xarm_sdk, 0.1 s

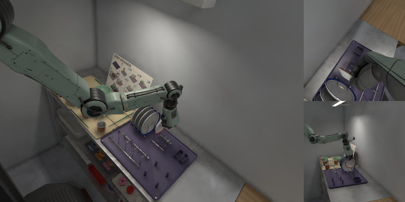R 680 -201 1017, 11 60 -80, 10 -80 -59, 0, tips 20 46 148, 30 64 149, 8 66 149, -13 52 67. Base. Camera 60 -622 1729, 59 51 -63, 74 -65 16
arm.set_servo_cartesian([679.6, -200.7, 1016.5, -143.6, -8.6, 0.9])
arm.set_gripper_position(0)
arm.move_thumb(19.5, 46.4, 147.7)
arm.move_index(29.8, 63.7, 149.4)
arm.move_middle(8.1, 66.2, 148.6)
arm.move_ring(-13.4, 51.8, 67.3)
base.move(0.0, 0.0, 0.0)

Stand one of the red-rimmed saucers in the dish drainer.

arm.set_servo_cartesian([679.6, -201.3, 995.8, -143.7, -8.7, 0.8])
arm.move_thumb(20.6, 54.9, 145.1)
arm.move_index(29.0, 58.1, 147.0)
arm.move_middle(7.8, 62.8, 146.7)
arm.move_ring(-13.4, 51.8, 67.4)
